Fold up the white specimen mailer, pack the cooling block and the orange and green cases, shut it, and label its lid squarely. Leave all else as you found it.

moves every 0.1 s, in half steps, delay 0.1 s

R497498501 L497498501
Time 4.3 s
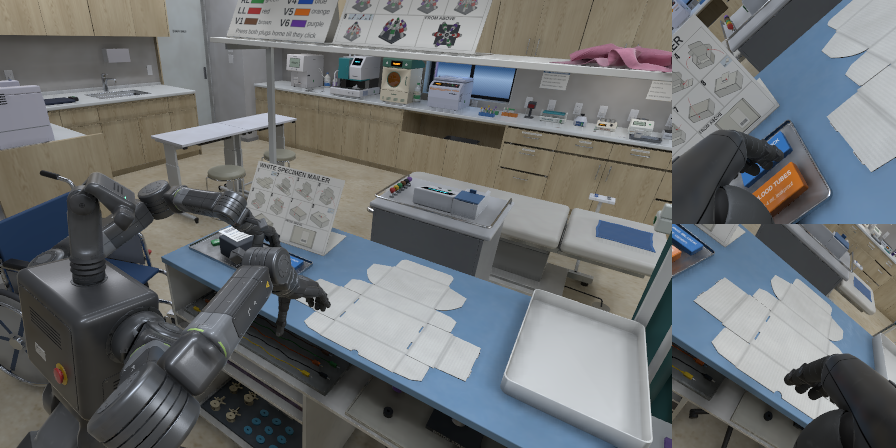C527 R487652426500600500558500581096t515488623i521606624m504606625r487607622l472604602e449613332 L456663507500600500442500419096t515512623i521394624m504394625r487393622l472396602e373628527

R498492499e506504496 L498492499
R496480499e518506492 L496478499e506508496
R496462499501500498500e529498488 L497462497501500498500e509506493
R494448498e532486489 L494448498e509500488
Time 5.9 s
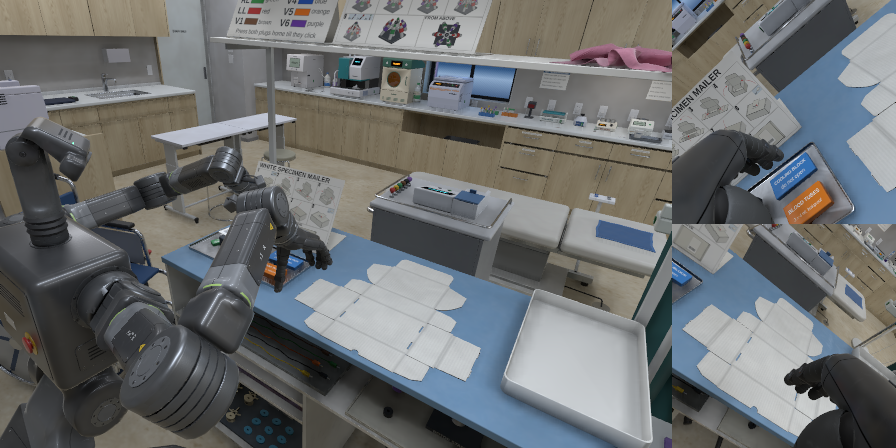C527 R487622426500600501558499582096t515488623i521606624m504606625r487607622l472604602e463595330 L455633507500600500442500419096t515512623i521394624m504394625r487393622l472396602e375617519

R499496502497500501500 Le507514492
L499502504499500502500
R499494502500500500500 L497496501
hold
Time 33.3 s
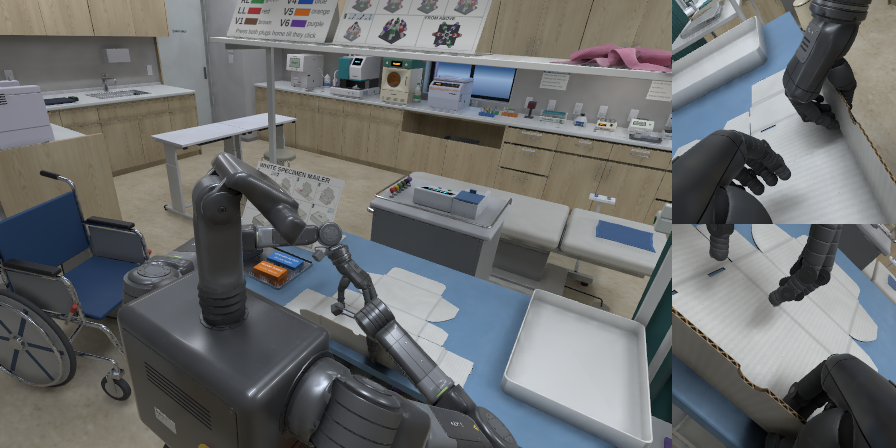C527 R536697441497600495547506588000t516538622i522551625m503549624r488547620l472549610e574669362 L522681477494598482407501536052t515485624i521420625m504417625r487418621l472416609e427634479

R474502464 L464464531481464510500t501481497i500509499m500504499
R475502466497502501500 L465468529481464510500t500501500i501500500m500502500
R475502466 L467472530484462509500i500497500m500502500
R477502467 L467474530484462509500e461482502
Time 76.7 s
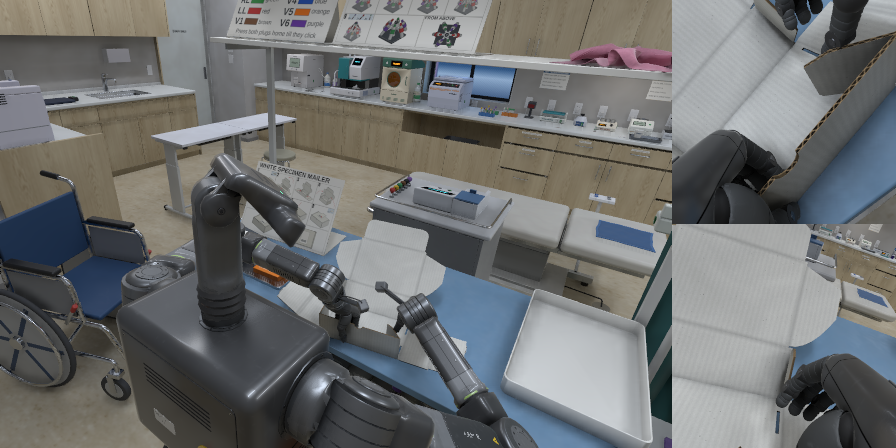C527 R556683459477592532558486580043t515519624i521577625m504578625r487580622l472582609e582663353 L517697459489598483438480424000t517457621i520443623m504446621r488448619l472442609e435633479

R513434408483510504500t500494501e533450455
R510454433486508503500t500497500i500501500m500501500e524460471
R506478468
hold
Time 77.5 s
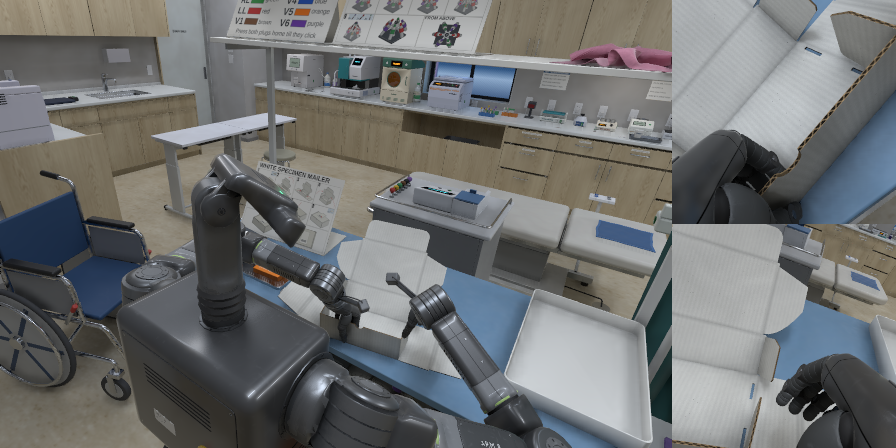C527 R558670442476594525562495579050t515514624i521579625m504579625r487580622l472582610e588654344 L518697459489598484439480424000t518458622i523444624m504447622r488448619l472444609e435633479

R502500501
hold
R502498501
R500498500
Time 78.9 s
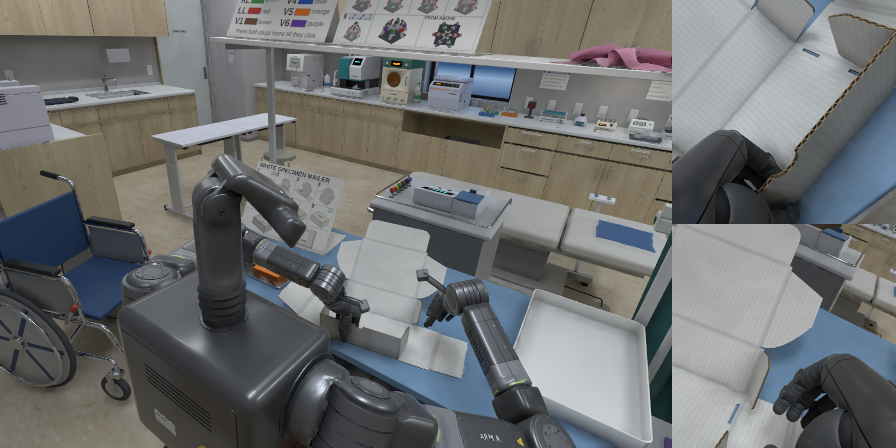C527 R574675457470594517540497592029t515525624i521569625m504570625r488569622l472572610e588653352 L518697458489598483438480424000t516458622i520444624m504446622r488448619l472444609e435633479

R507562548501492498500t502522493i499489497m500495498l501499500
R490558546501494498500t500501500i499500500m500499500
R468536532503496497500t500506499i500496500m500497500
R451508521505500498500t499487504i501506502m500501501
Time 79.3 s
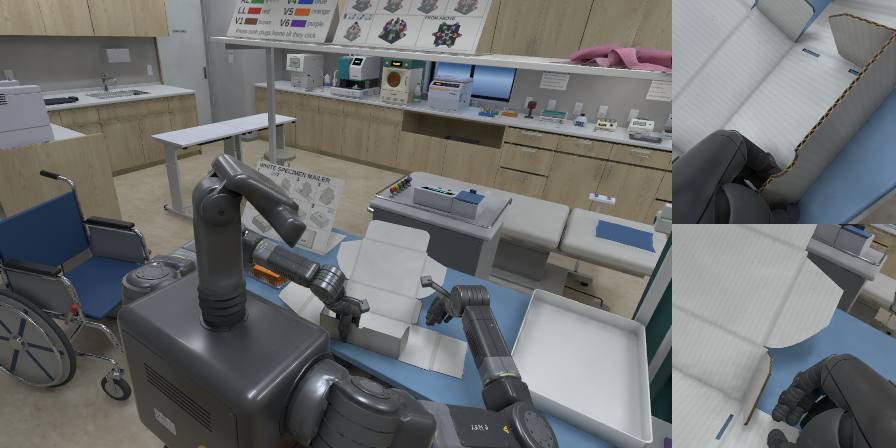C527 R576686465469594515535497594010t516539620i520562623m504566624r488568622l473570610e585656358 L518697458489598483438480424000t516458622i520444624m504446622r488448619l472444609e435633479

R441492517508504497500e492508510
R442494520508506497500
R444504527508508497500
R447512530508510497500
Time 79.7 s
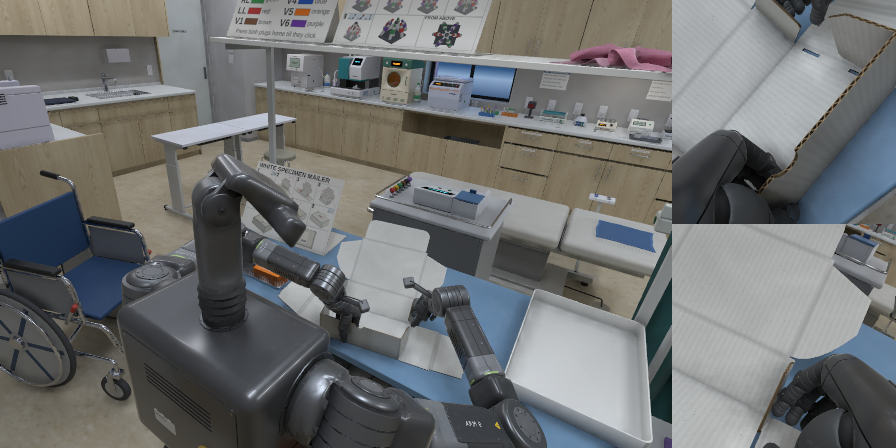C527 R565687470471594520536492593025t515527624i521567625m504567625r488568622l473570610e581660362 L518697458489598483438480424000t516458622i520444624m504446622r488448619l472444609e435633479

R455522536504514495500i500501500
R463528539502518494500
R472534543497524490500
R482534540494528487500
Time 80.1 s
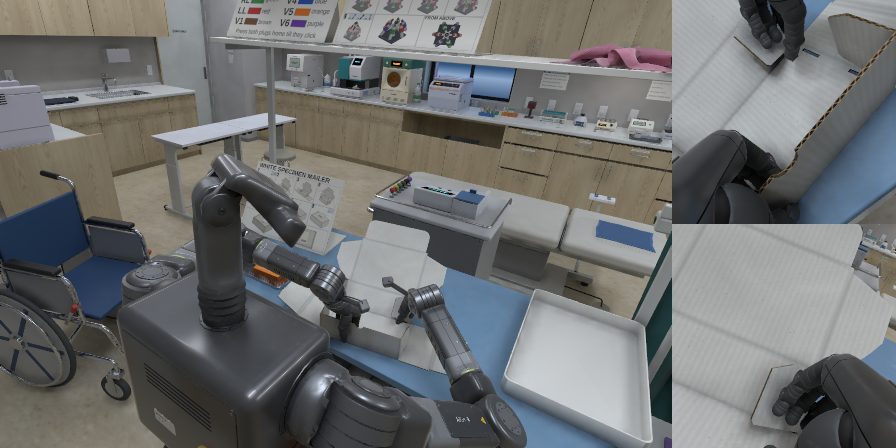C527 R558690476475594524544488589026t515526624i521567625m504567625r488568622l473570610e577663367 L518697458489598483438480424000t516458622i520444624m504446622r488448619l472444609e435633479

R490522526494520489500
R497510512
R499504502499502497500
R500498496500498500500t500497500i500505501m500504500r500503500l500503500
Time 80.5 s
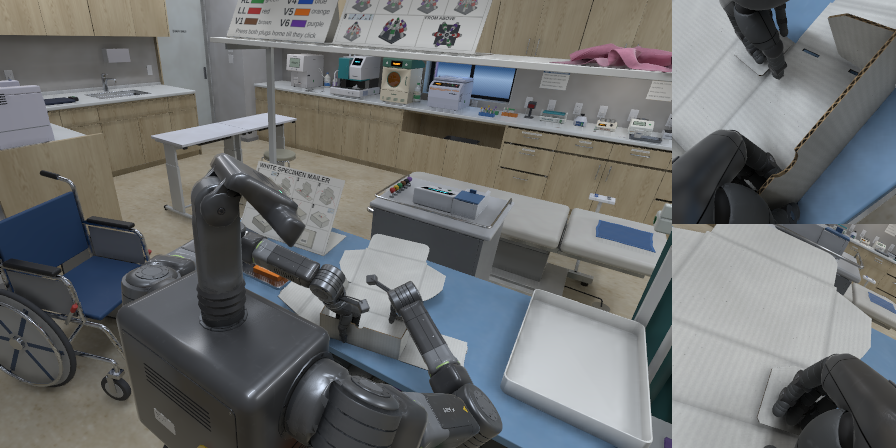C527 R555695481484596524554488583026t515526624i521567625m504567625r488568622l473570610e571666374 L518697458489598483438480424000t516458622i520444624m504446622r488448619l472444609e435633479

R500478478504486506500t500496500i500507501m500505501r500504500
R503456460508476512500 Lt499473485m500506497
R506438448512472513500i500504500m500501500
R504434446510476513500t500498500i500503500m500502500r500502500l500502500
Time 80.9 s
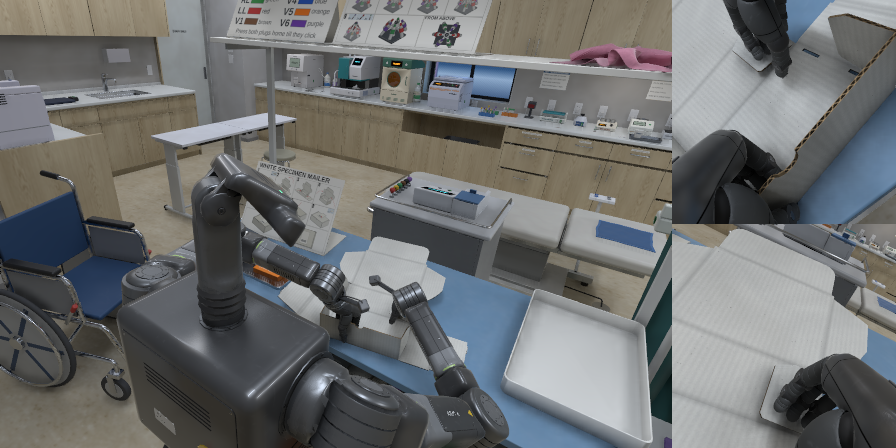C527 R555691478480595525548487587034t515523624i521573626m504571626r487572622l473573610e574665369 L518697458489598483438480424000t516458622i520444624m504446622r488448619l472444609e435633479

R504430448506484511500t500495500i500504500m500505500r500505500l500506500e540470449
R505430450503492510500i500502500
R509430450499496508500
R510438448495500507500
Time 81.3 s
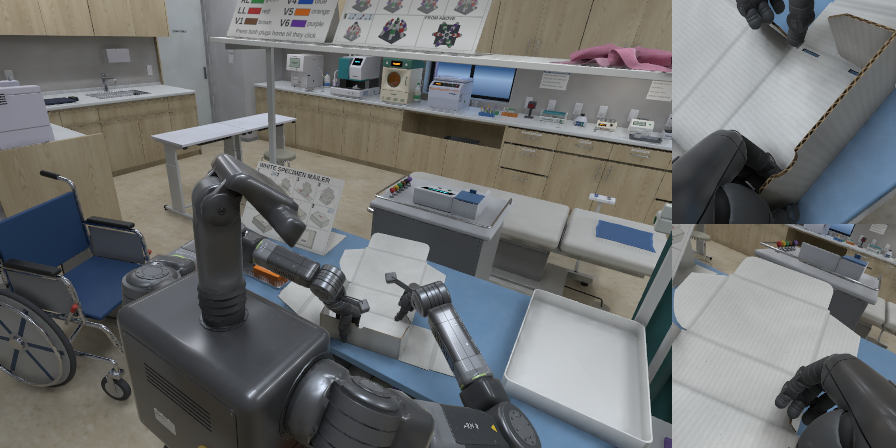C527 R556677467469591527539486591043t515518624i521577626m504576626r487576622l473579610e583659358 L518697458489598483438480424000t516458622i520444624m503447622r488448619l472444609e435633479

R511454446495504507500 L494512498499504502500
R508476443493510506500 L494510498499508502500
R505492444494514504500 L494510498499512502500
R504494446495520502500 L494508498499516502500
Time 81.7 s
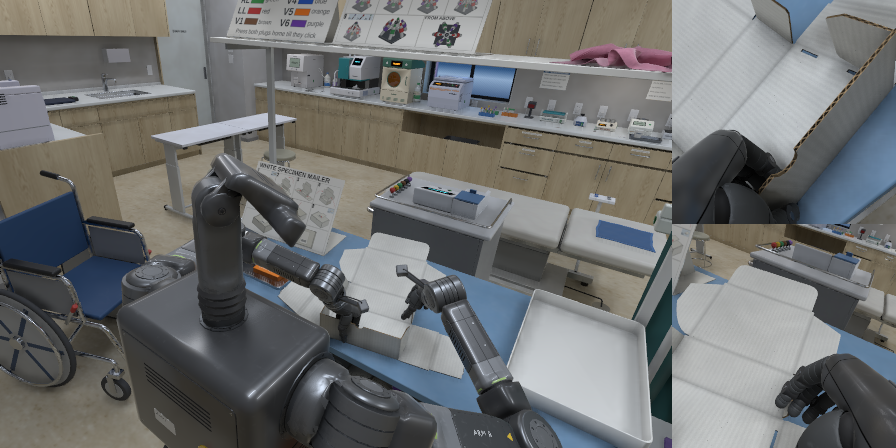C527 R558670456466591525543491590044t515518624i521576626m504576626r487577622l473579610e587656350 L518697458489598484436481426000t516458622i519443624m503447622r488448619l472444609e434633479

R504494452497522503500 L494508498499518502500
R503494456497522501500 L495508496499518502500
R501496466497518501500 L497506497499514504500
R500498474497514501500 L495508496499512504500
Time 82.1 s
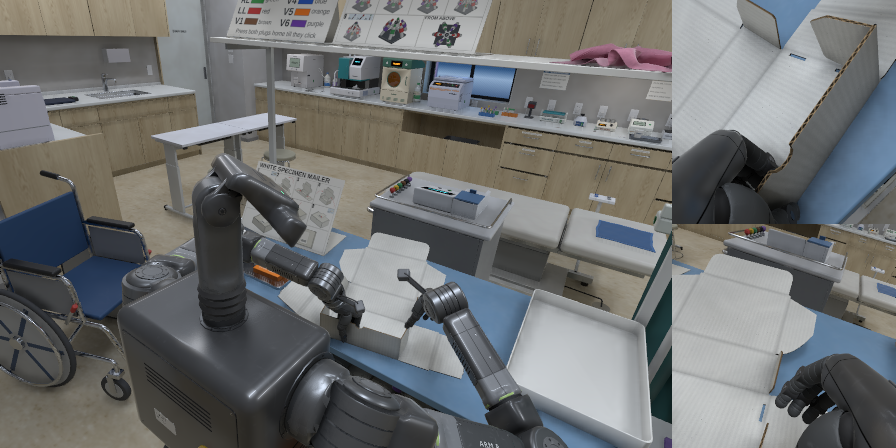C527 R560669447469591528555493583044t515518624i521576626m504576626r487577622l473579610e588656344 L518697458487598485429481433000t516458622i519443624m504448622r488448619l472444609e433633479

R501498487497508501500
L494512498t498473486i501518492m501503498
L494512498497502501500
L495512496
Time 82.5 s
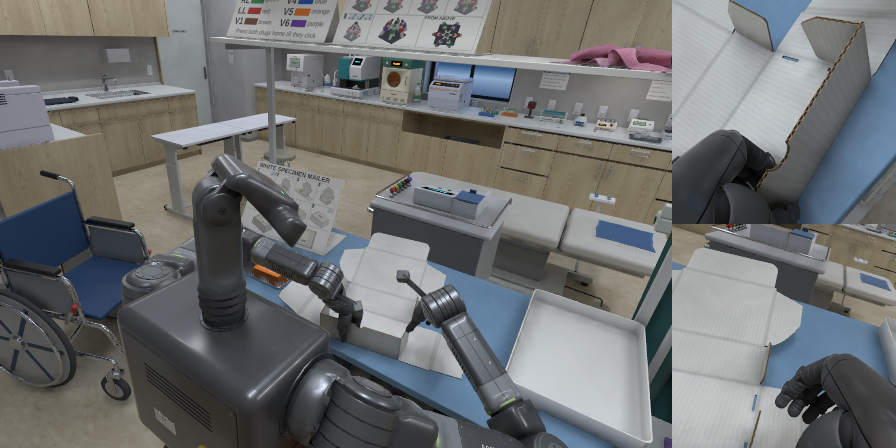C527 R560669445470591528560495580044t515518624i521576626m504576626r487577622l473579610e588656343 L518697459486598486426480435000t517458622i520443624m504448621r488448619l472444609e433632479

R498498499 Lt495472485i498515494
hold
hold
Lt496473485i500517493
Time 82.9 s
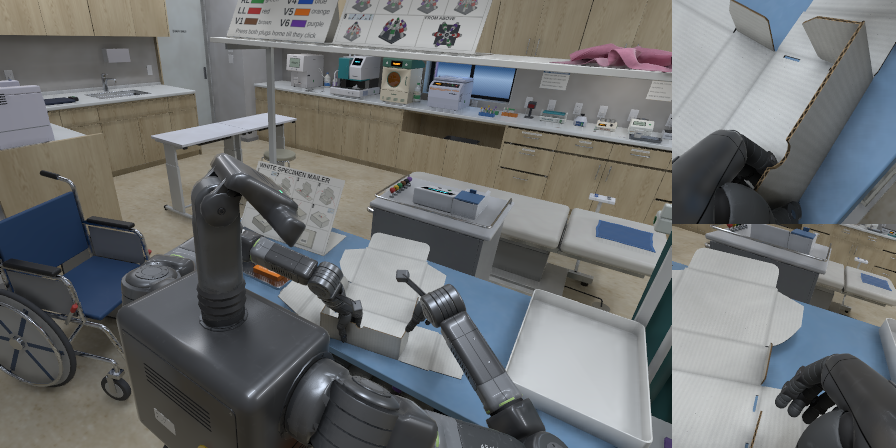C527 R560669445470591528559495580044t515518624i521576626m504576626r487577622l473579610e588656343 L518697459486598486426480435000t517457622i520443624m504448621r488448619l472444609e433632479

hold
L495502496e502494501
L498492495t495473485i498516493
L498486495
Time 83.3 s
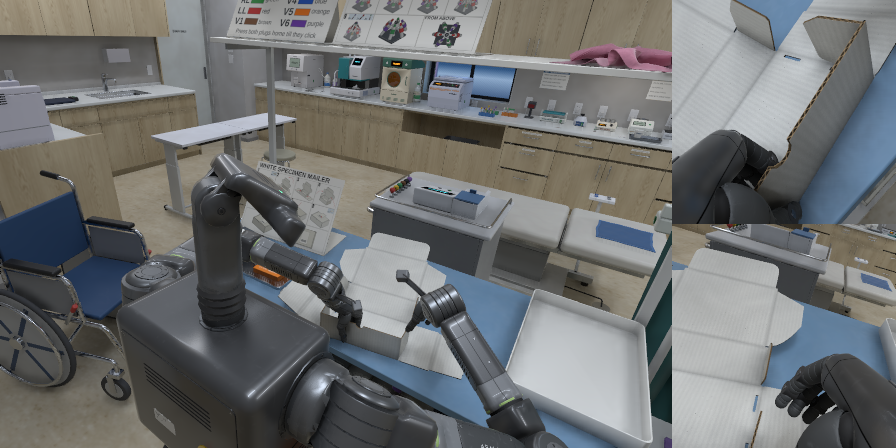C527 R560669445470591528559495580044t515518624i521576626m504576626r487577622l473579610e588656343 L517697459486598486426480435000t518458622i522443624m504449621r488448619l472444609e433632479

L501484498
L498488499500498500500t496474486i500519492
L498494499500494500500
L498496499500490500500
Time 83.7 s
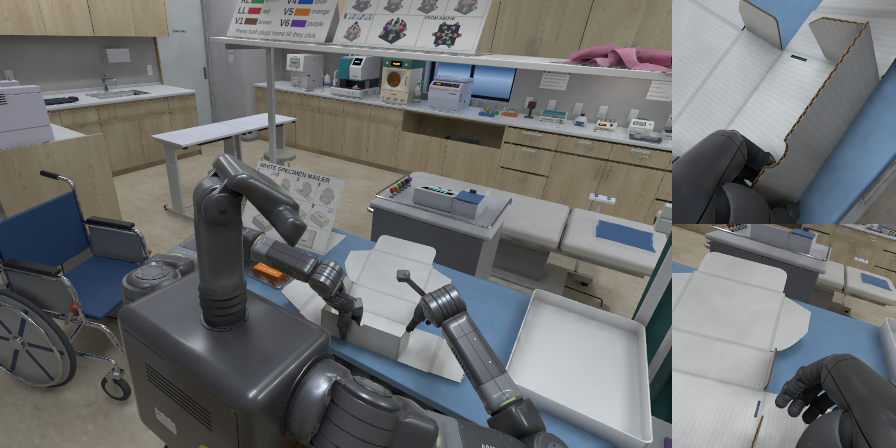C527 R560669445470591528559495580044t515518624i521576626m504576626r487577622l473579610e588656343 L518695458485598485427479435000t516457622i520442625m504447622r488448619l472444609e433631479

L498500499500490500500i498517493
L499504497
L499510497
L498516499
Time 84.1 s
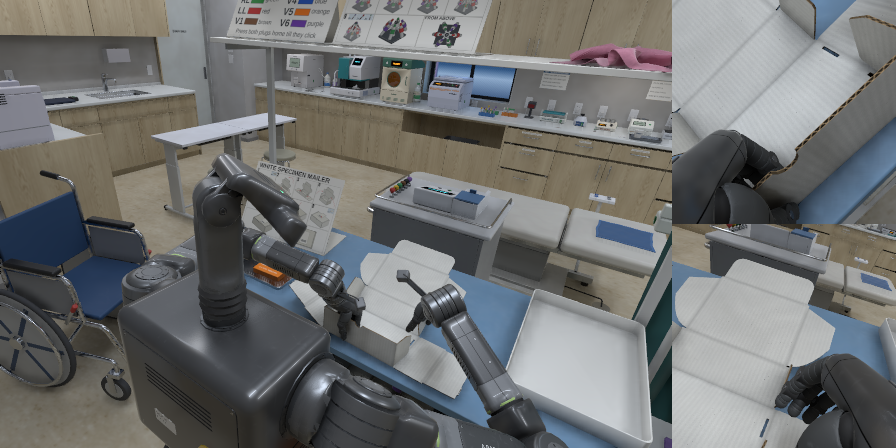C527 R560669445470591528559495580044t515518624i521576626m504576626r487577622l473579610e588656343 L518695458486598485431479431000t516457622i522443625m504445622r488447620l472444609e434631479

L496522499
L496516499
L496512499
hold
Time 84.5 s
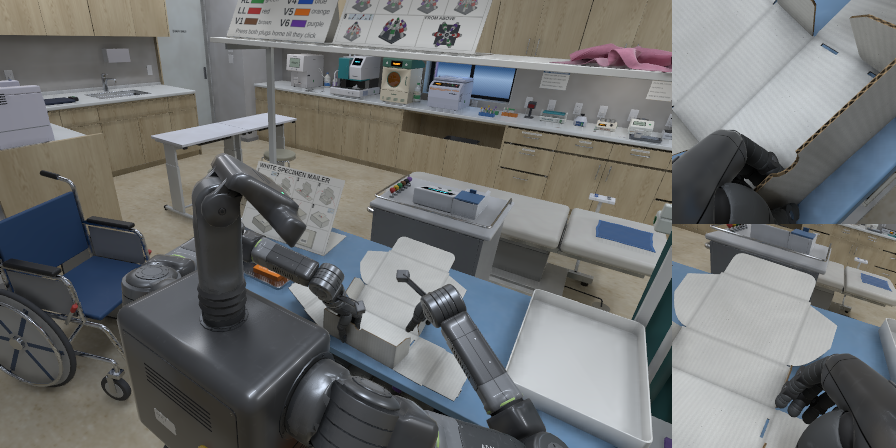C527 R560669445470591528559495580044t515518624i521576626m504576626r487577622l473579610e588655343 L518697458487598485431480431000t515457622i522444624m504446622r488447619l472444609e434632479

hold
R497496507512498509500
R495492513523496518500
R493490517532494523500
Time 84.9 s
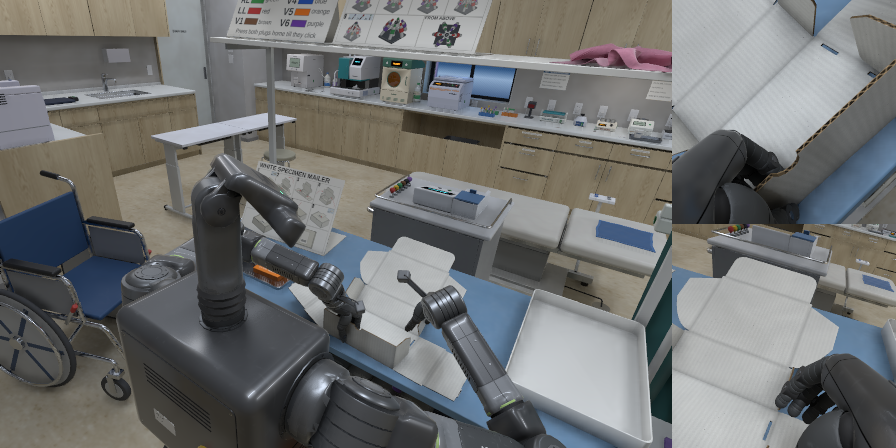C527 R560668446467589532559493581044t515518624i521576626m504576626r487577622l473579610e588656342 L518697458487598485431480431000t515457622i522444624m504446622r488447619l472444609e434632479

R495490517533494524500
R498492521533494526500
R499494523531494525500e489518474
R500494528533492526500 Lt499474486m500506498r500500501
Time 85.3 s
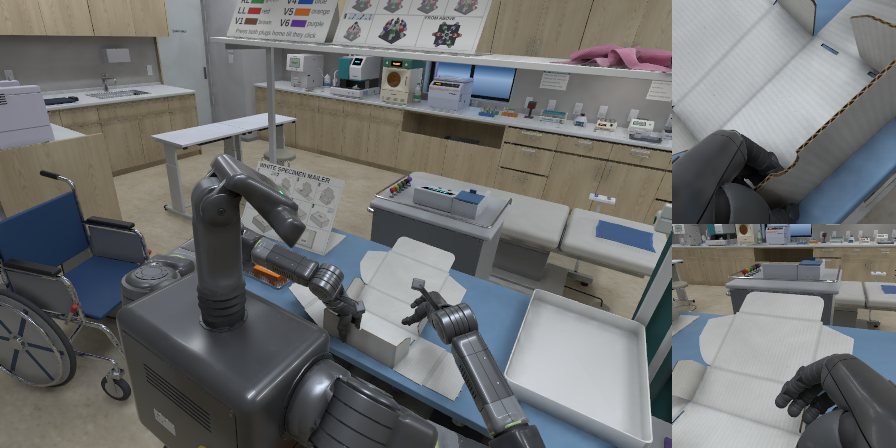C527 R558666450451573547557486581044t515518624i521576626m504576626r487577622l473579610e586660335 L518697458487598485431480431000t515457622i522444624m504446622r488447619l472444609e434632479

R502494529533494526500
R504496534533494526500
R507496537531494525500 Lr500502499
R511500548532494523500
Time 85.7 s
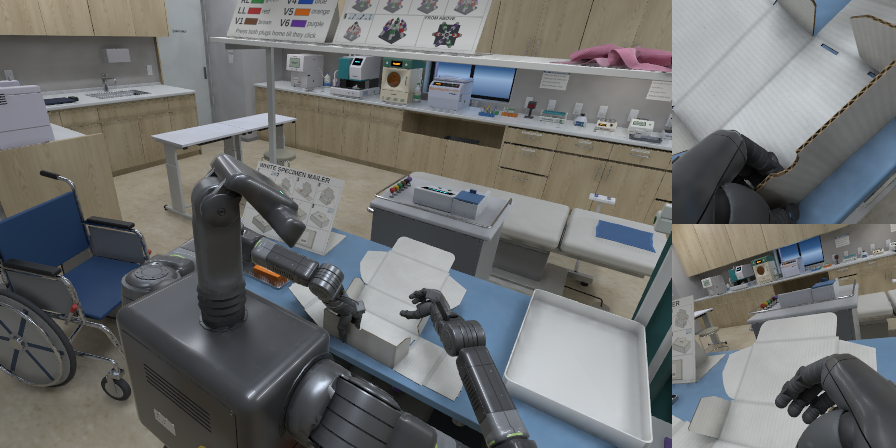C527 R558664456438552558556479580044t515518624i521576626m504576626r487577622l473579610e583664333 L518697458487598485431480431000t516457622i522444624m504446622r488447621l472444609e434632479

R523500556532494523500e484522539
R535506568525496519500e472538560
R545516572516498513500
R539538563
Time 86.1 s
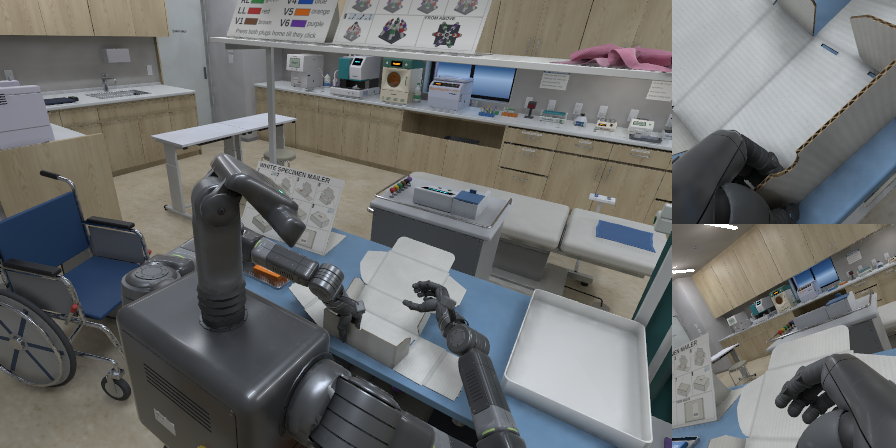C527 R564665469429531563557473577044t515518624i521576626m504576626r487577622l473579610e578672344 L518697458487598485431480431000t515457622i522444624m504446622r488448620l472444609e434632479

R531556547
R510560517
R491548490
R479528472 Lt499473485i498515493r500500501
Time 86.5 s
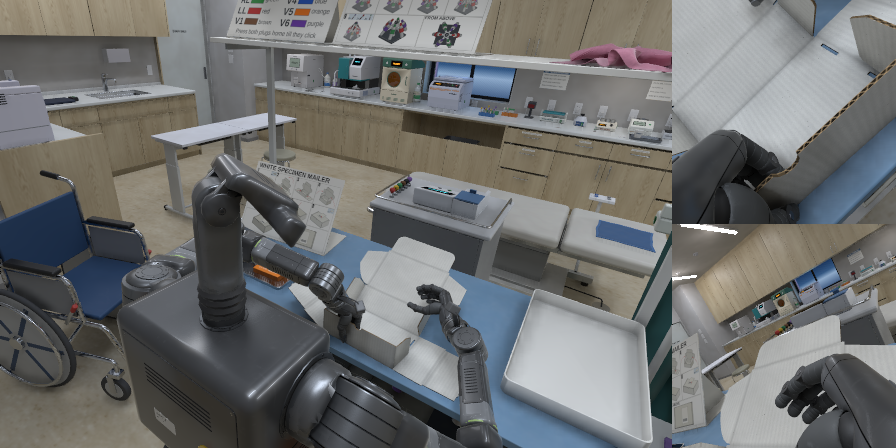C527 R567675474429530563557473577044t515518624i521576626m504576626r487577622l473579610e571678350 L518697458487598485430480431000t515458622i522444624m504446622r488448620l472444609e434632479

R475510466
R472496467
R471492469500500500500l499499500
R471494469l498498500
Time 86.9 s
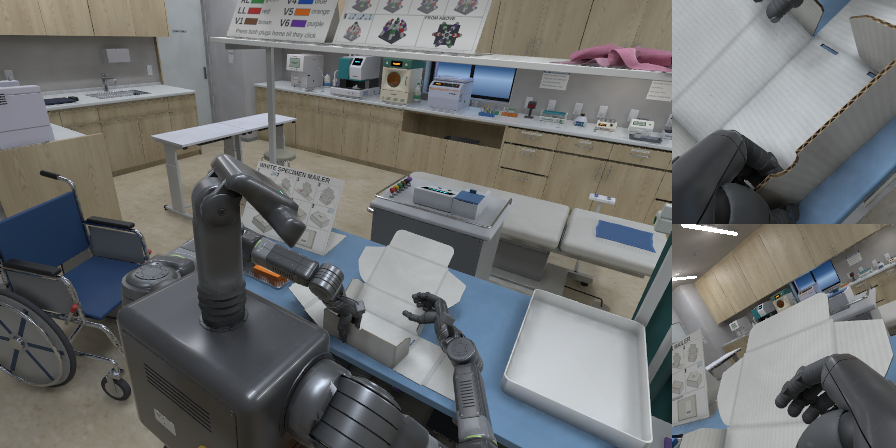C527 R563676469429530564557472577044t515518624i521576626m504576626r487577622l474581609e571679344 L518697458487598485430480431000t515457622i521444624m504446622r488447621l472444609e434632479

R472498467502500501500l497497500 Lt500473485i499516492
R471502469503500499500l497496500 L496510499
R471506469503500497500
R471510469503498497500l496496500 L496508499497500501500
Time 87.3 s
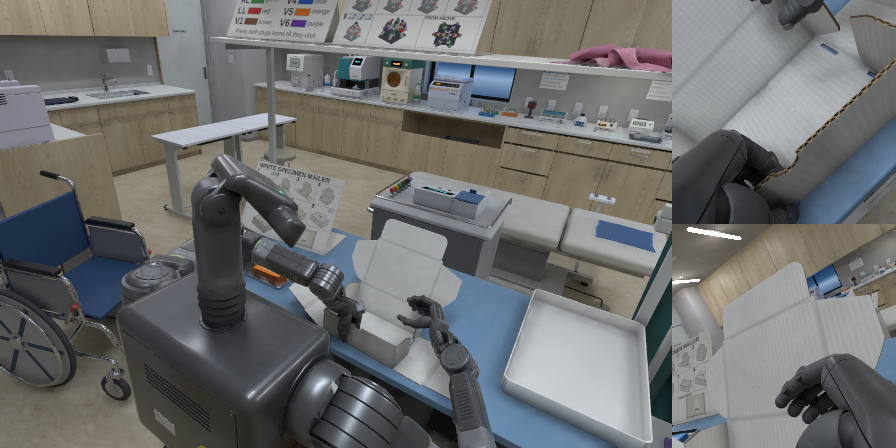C527 R558675462430530565557469576044t515517624i521576626m504576626r487577622l475580609e571679336 L518697458487598485431480431000t516457622i522444624m504446622r488447621l472444609e434632479

R473516470505498498500
R474520473508500497500l495497501
R475524475508500497500l495497501
R481526482508500497500
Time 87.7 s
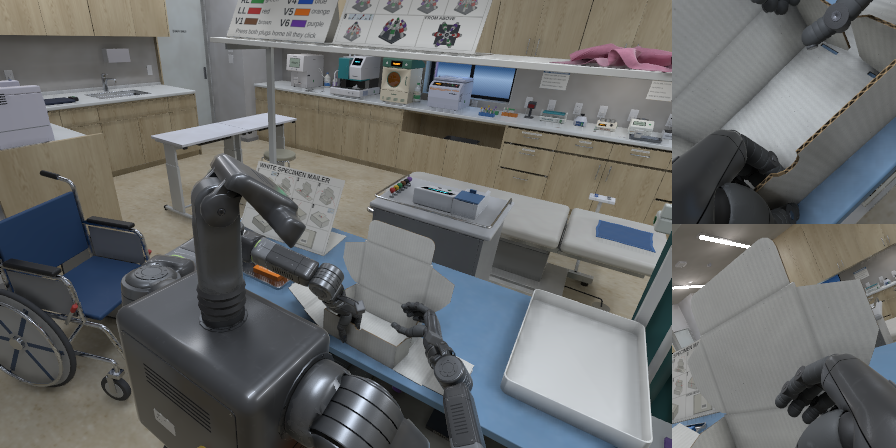C527 R554677456431529567556462574044t515517624i521576626m504576626r487577622l476578609e566683330 L518697458487598485431480431000t516457622i522444624m504446622r488447621l472444609e434632479

R488524491506498496500l494498501
R493522495506498496500l493499501
R496520499505498498500
Rl492497501
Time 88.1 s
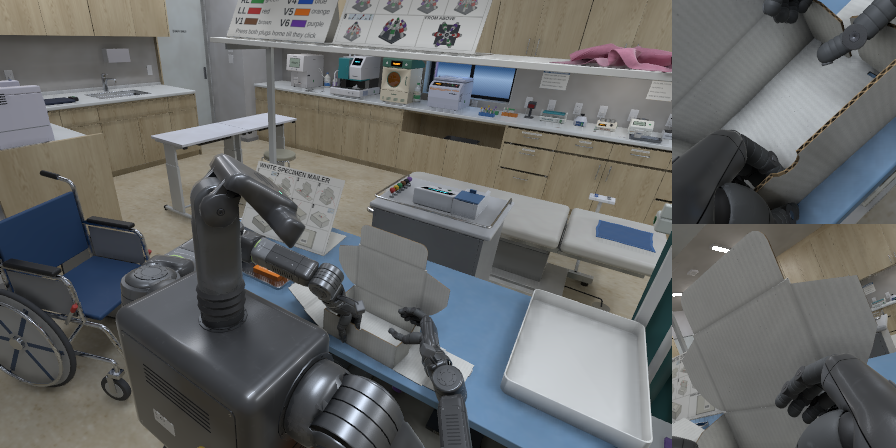C527 R552679455432528568553455572043t516518624i521576626m504576626r488577622l477580609e559689330 L518697458487598485431480431000t516457622i522444624m504446622r488447621l472444609e434632479

R497516501l491497501
hold
Rt498498500l491496501
Rl490496501
L501500503500500500500t500474486i498516493m501507497
Rt497497500l489495501
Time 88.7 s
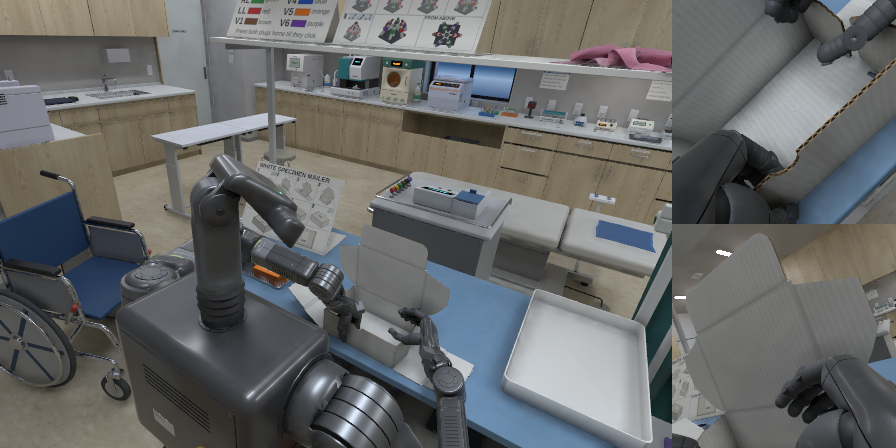C527 R552679455433528568553454571043t516519624i521576626m504576626r488577622l476581609e559689330 L518697458487598485431480431000t516457622i522444624m504446622r488447621l472444609e434633479

Rl488495500
hold
Rl488495500
Rl488495501
Rl489495501
hold
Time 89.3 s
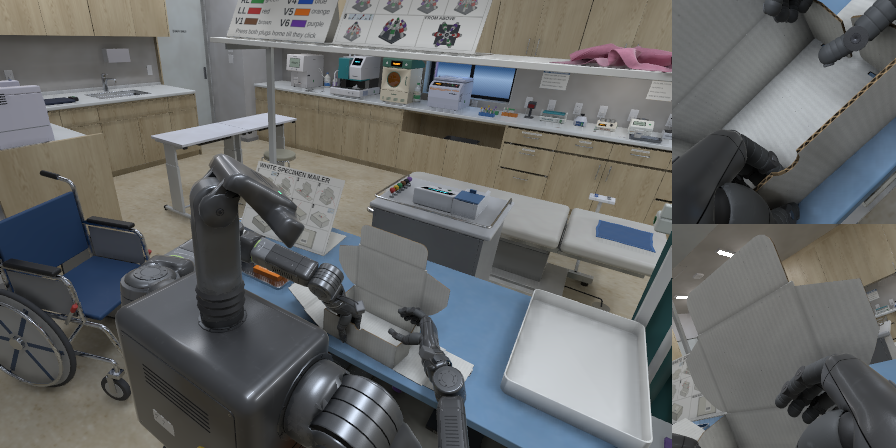C527 R552679455433528568553453571044t514517624i521576626m504576626r488577622l474579609e559689330 L518697458487598485431481431000t516457622i522443624m504446622r488447621l472444609e434632479

Rl490495501 Lt500481491i498512495m500505497
Rt500498500l491495501 L500504500t500494498i499503499m500502499r500500499
L498508499t500501500i500499500m500499500r500499500l500499500
Rt500499500l492495501 L496508499t500501500i501499500r500498500l500498500
Rl492495501 L496506499500500500500t500501499i501498500m500498500r500497500l500497500
Rl493495500 L497504497501500498500t500502499i501497500m500497500r500497500l500497500
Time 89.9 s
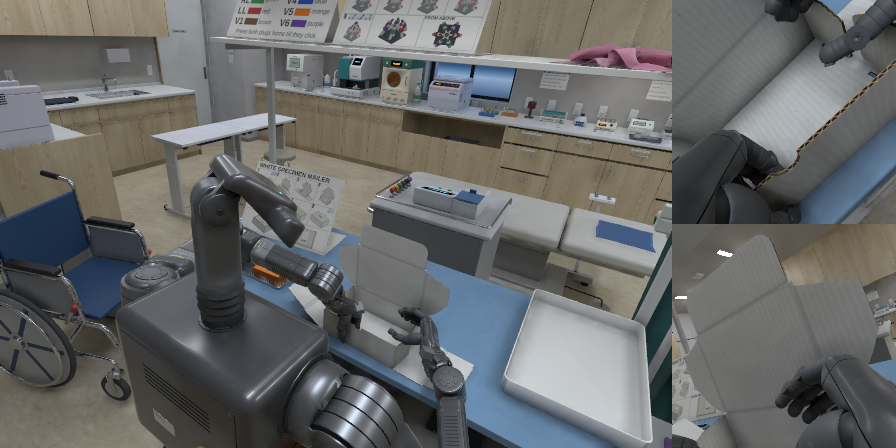C527 R553679455433528568553454571045t516516625i521576626m504576626r488577622l476579610e559689330 L518697458488598485431481431001t516459622i522443624m504444622r488446621l472442609e434633479

Rl493495500 L497502497503500499500t499509500i501491501m500492501r500492500l500493500
R496516500498500506500 L497500497503502497500t499514502i500485502m500489502r500487501l499488500
Rl493496501 L497498497503502497500t499512502i500483502m500491502r500490501l500491500
Rt497500500l494496501 L498496499504500495500t500508502i499483502m500495502r500493500l500494500
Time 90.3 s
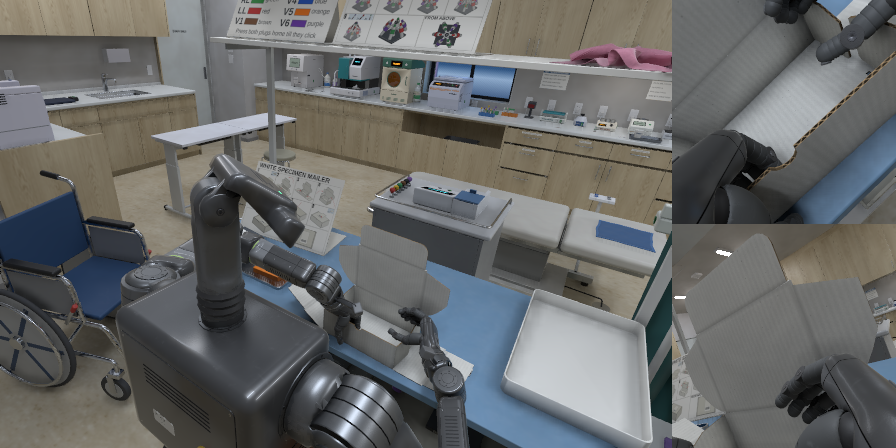C527 R552679455433528568553454571044t516517625i521576626m504576626r488577622l476579609e559689330 L517697458489599488430484431020t515470623i522436624m504435624r488435622l472432609e433633479

L498496499506500496500i498486501m500498501
Rt497499499l495496501 L498496499506500496500i498490501
Rt497498499l495496501 L496484499505498493500t500504500i499491500m500496500r500496500l500496500
L491448501504492489500t500505500i499493500m500494500r500495500l500495500
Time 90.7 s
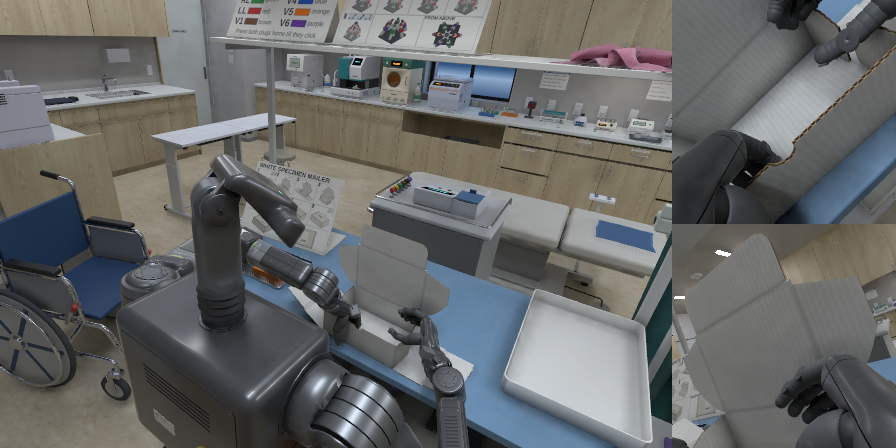C527 R553679455433528568553454571042t516519624i521576626m504576626r488577622l477580609e559689330 L517696457493599491430489430036t515476624i520419625m504430625r488429621l472428609e432633479

Rt496497500 L484408502503486482500i501503500e467462508
L478386506500482478500i501508500e458452509
Rt496496500 L471390512498478478500i501509500e448458507
L459414527495472481500e436470504
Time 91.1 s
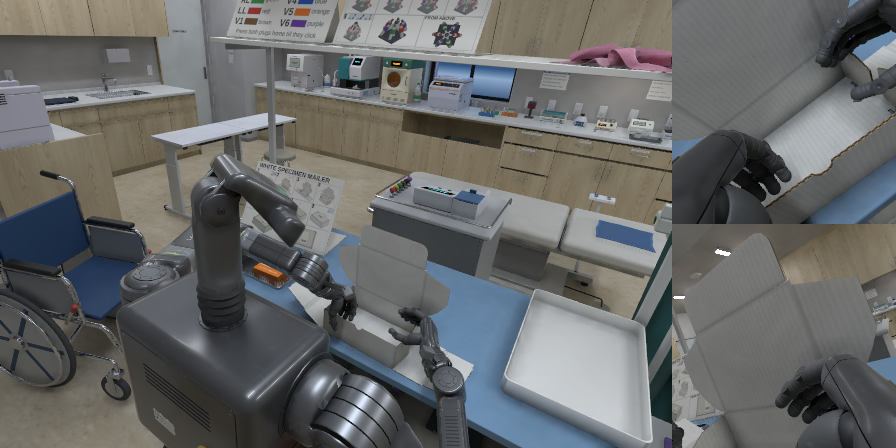C527 R553679455433528568553455571043t516518624i521576626m504576626r488577622l477580609e559689330 L513677458507599493437499422040t515480624i521424625m504426625r488425621l472424609e424626481

Rt496496500 L447438546492468482500e418480500
Rl495497500 L433462566491466484500e397492493
L421474578491466486500e386498484
Rt496497500 L416486581491468486500e379500475
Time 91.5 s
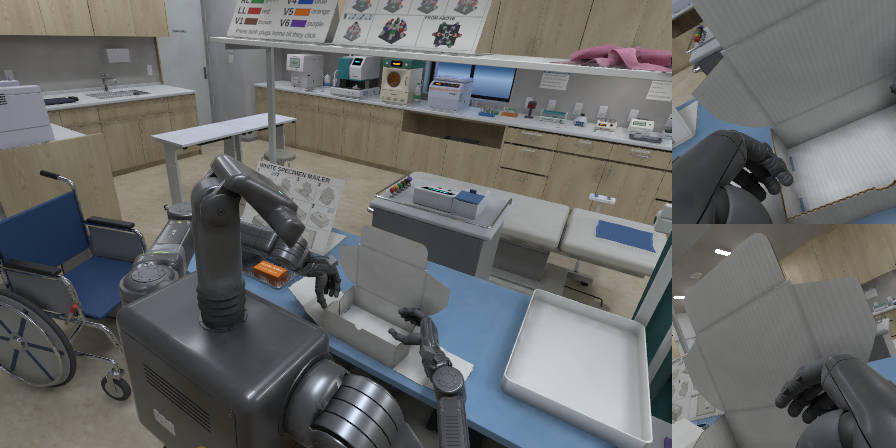C527 R552679455433528568553455571044t515518624i521576626m504576626r488577622l477579609e559689330 L502667469521597491455501411040t515480624i521426625m504426625r488425621l472424609e406623479

L412494581491468486500e380502465
L411500577493470484500
L408504575493472484500
L409510571495476481500
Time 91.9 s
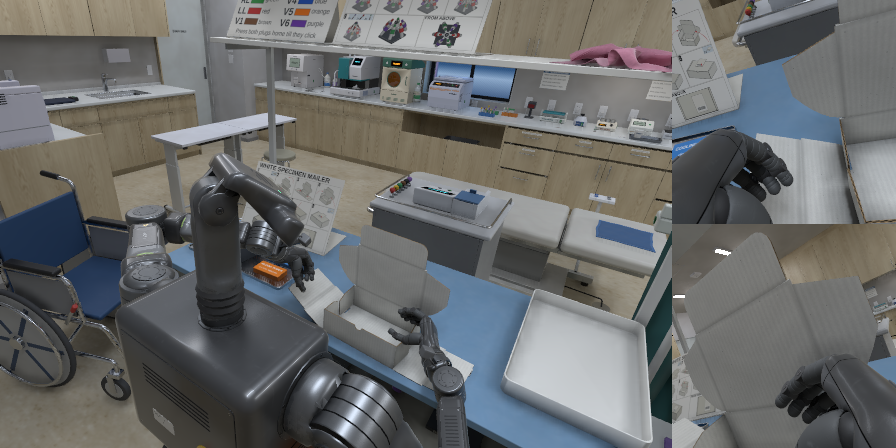C527 R552679455433528568553455571044t515517625i521576626m504576626r488577622l477579608e559688330 L487667482531595491472500404040t515480624i521426625m504426625r488425621l472424609e389623474

L416522565496476477500
L437552550496480473500
Rt496496499l494498501 L460572531496486473500
L482556512497494481500
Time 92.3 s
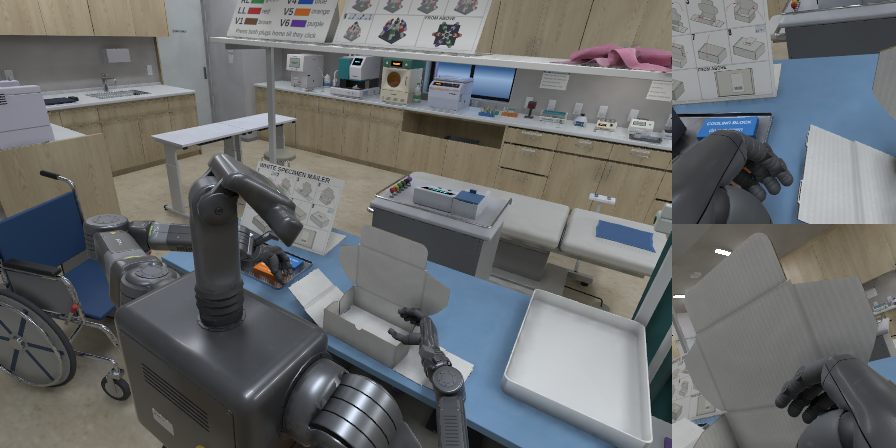C527 R552679455433528568553455571044t515518625i521576626m504576626r488577622l476580608e559689330 L472673493547588494486500401040t515480624i521426625m504425625r488425621l472424609e369624461

hold
L502502501
Rl495497501
Rt496495500
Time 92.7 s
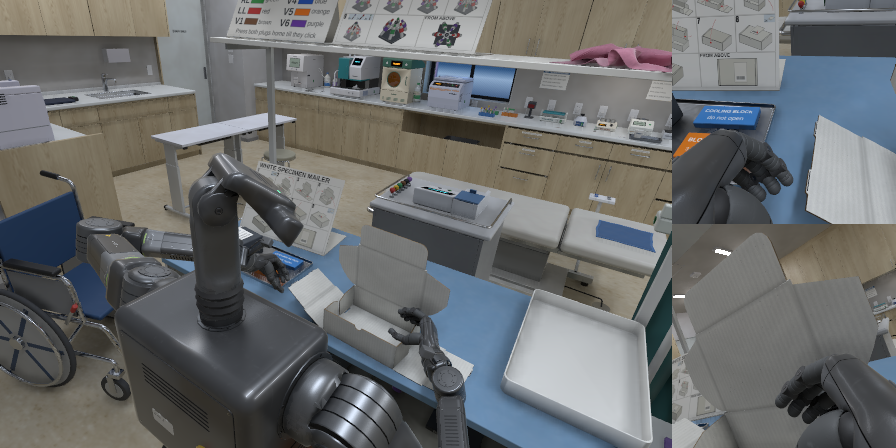C527 R552679455433528568553455571044t515517624i521576626m504576626r488577622l476580609e559688330 L470678494553585494488500401040t515480624i521426625m504426625r488425621l472424609e366625458

hold
L504500501
Rl495496501 L508502501
hold
Rt497496500
hold
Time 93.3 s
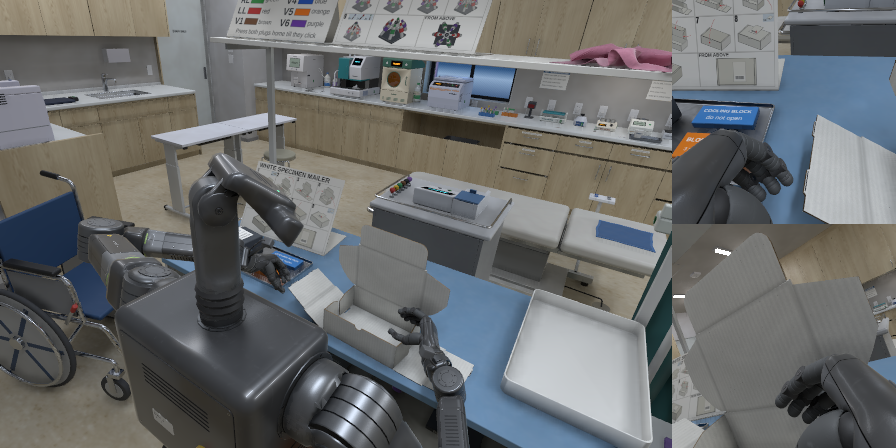C527 R552679455433528568553455571045t515517625i521576626m504576626r488577622l476580609e559688330 L471679494553585494488500401040t515480624i521426625m504426625r488425621l472424609e366626459

Rt497496500
hold
L504506501
L506520502
L509530499
Rt497497500l495496500 L516532493
L522522487
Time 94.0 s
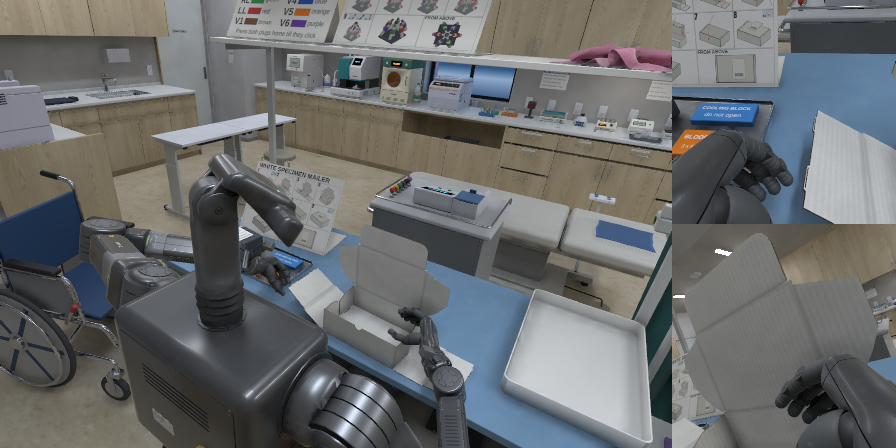C527 R552679455433528568553455571045t515516625i521576626m504576626r488577622l476580609e559688330 L472682494552585494488500401040t515480624i521426625m504426625r488425621l472424609e367627459

L529512481
Rt497498499l495497501 L536492480500504504500t500505500i500495500m500495500r500495500l500494500e530504523
L545470479503512514500e541496532
L549450481506520522500e548484536
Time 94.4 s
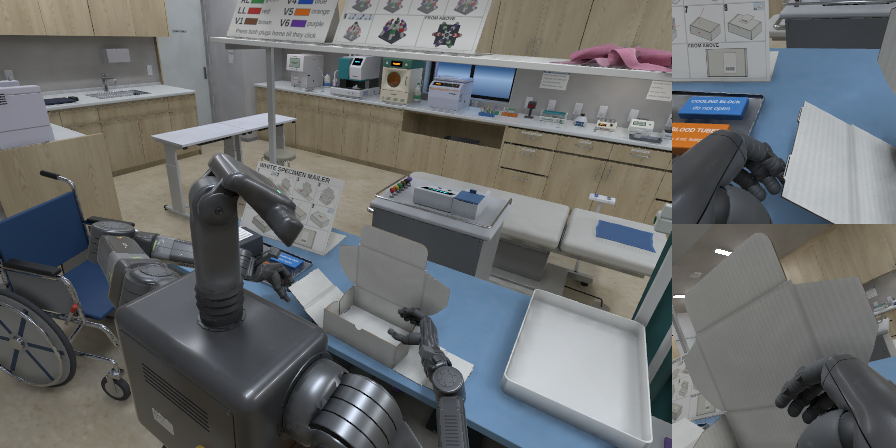C527 R552679455433528568553455571044t515517625i521576626m504576626r488577622l476580609e559689330 L476684491552585494488500401042t515481624i521425625m504424625r488424621l472422609e371629462

L550442483508526529500t500502500e554482539
Rt497496500 L546442486508530529500t500504500i500496500m500497500r500496500l500497500e557478536
L547446484507534525500t500506500i500493500m500495500r500494500l501496500
Rt497496500 L547452480506538517500i500493500l500496500
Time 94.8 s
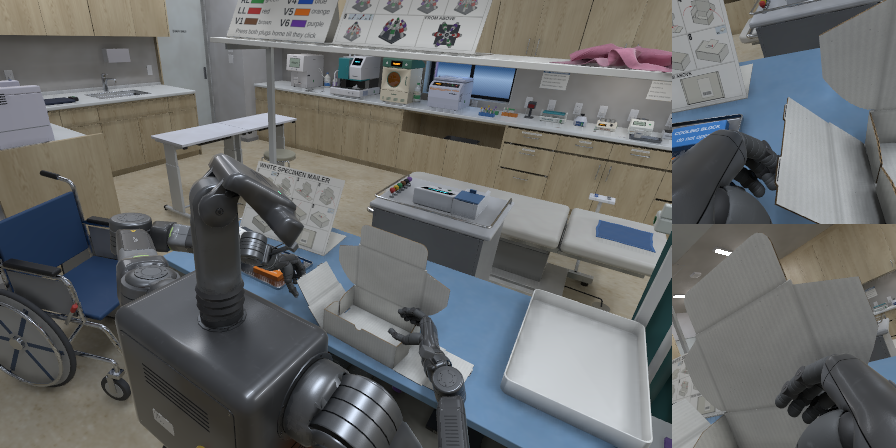C527 R552679455433528568553455571043t515518624i521576626m504576626r488577622l476580609e559689330 L484675488536593491472501404051t515486624i521420625m504420625r488420621l472417609e381626470

L549460474504540512500r500498500l500498500
L550468471503542508500
L550476471502542505500
Rt497496500 L550484471503542503500t500505500i501494500m500495500r500495500l500496499
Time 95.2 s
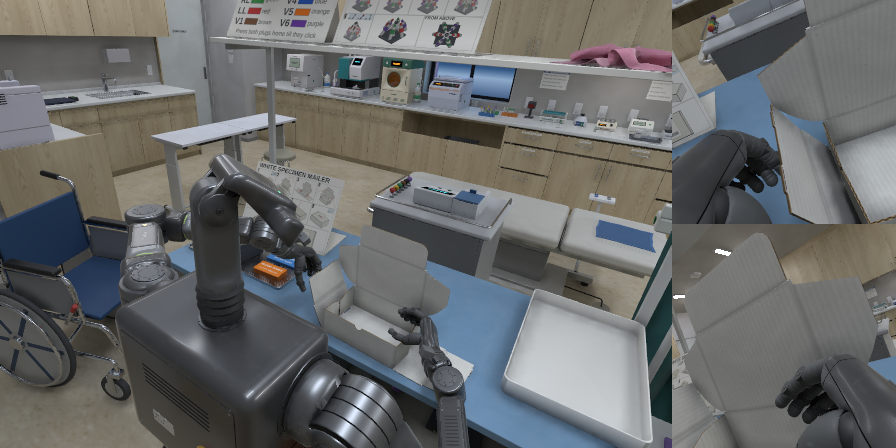C527 R552679455433528568553455571044t515517624i521576626m504576626r488577622l476580609e559689330 L493667483524596486448500414061t515491624i521414625m504416625r488415621l472413609e389623474

L550494472503542503500
L549500474503544503500i501494500
Rl495497501 L548504476505542504500e538494513
L545508479505542504500t500505500i501493499m500495500r500495500l500495498e539494511
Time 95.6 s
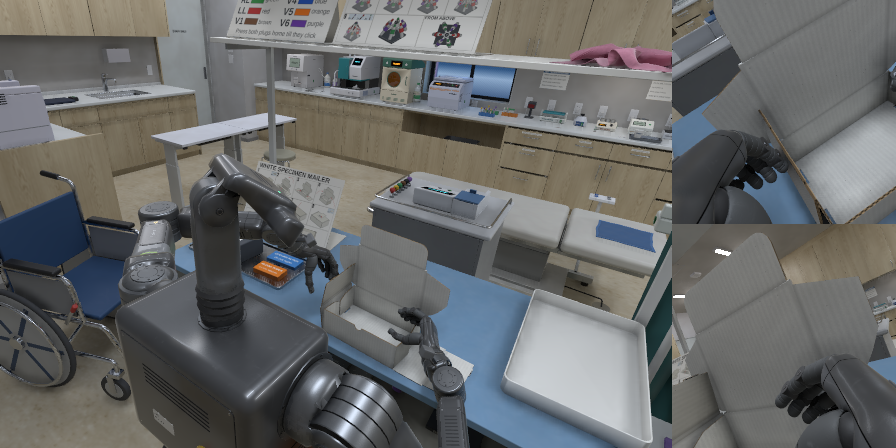C527 R552679455433528568553455571044t515517624i521576626m504576626r488577622l476580609e559689330 L503665477515597482424500435070t515495625i521409626m504411625r488410621l472409608e399622477

L538510485505542504500t500505500i501493499m500495500r500495500
L532514491506542502500i501493499m500496500
Rt497497500l495497500 L526522495507542503500t500502500
L524528499507542503500
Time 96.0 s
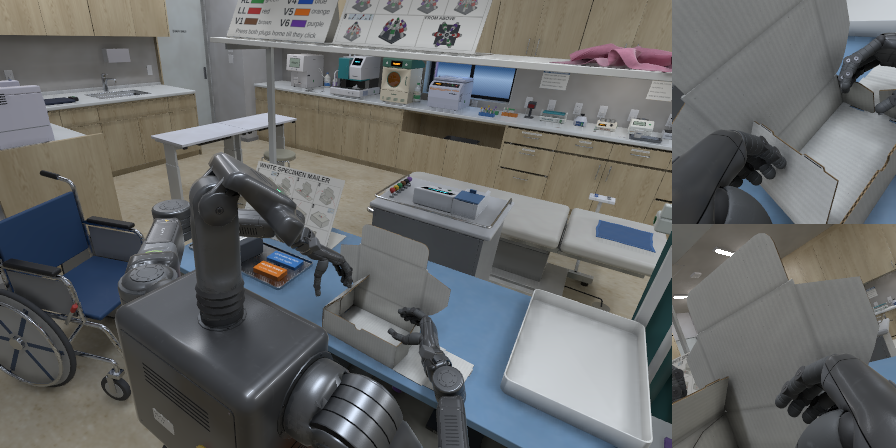C527 R552679455433528568553455571045t515517624i521576626m504576626r488577622l476580609e559688330 L509668475508598482409500459080t515500625i521403625m504406625r488406621l472404607e405622479

L520530504507542503500i501499500
L519532507508542501500
Rt497498500 L513532510508542501500i501500500
Rt497498499l494496501 L513534510508542501500i501501500
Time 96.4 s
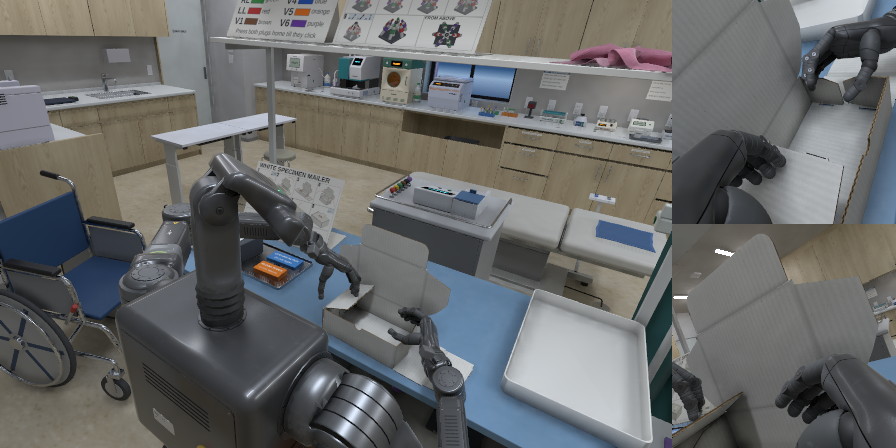C527 R552679455433528568553455571045t515517625i521576626m504576626r488577622l476580608e559688330 L512673475503599486402500482082t515501625i521402625m504406625r488406621l472404606e409624480

L511534511508542501500i501502501
L508534512509542499500t500496500i499507501m500503501r500505500l500504502
L508536512509542499500
Rt496496500 L506534513512542498500t500496500i499504500
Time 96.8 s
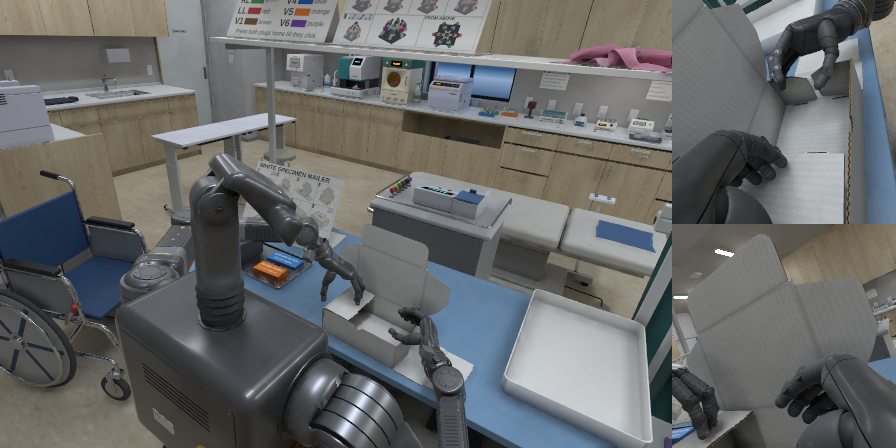C527 R552679455433528568553455571043t515518624i521576626m504576626r488577622l476580608e559689330 L514678477500600491401500510078t515500625i522405626m504409625r488407621l472405607e414629480

Rl495496501 L504534512513540499500i500499500m500501500r500501500e522514500
L500532515512540498500t500489500i500504500m500504499r500505500l500505501
L500532517507542499500t501475498i500512500m500508499
L499530519503542499500t502464494i500520499m500511499r500505500l500504500
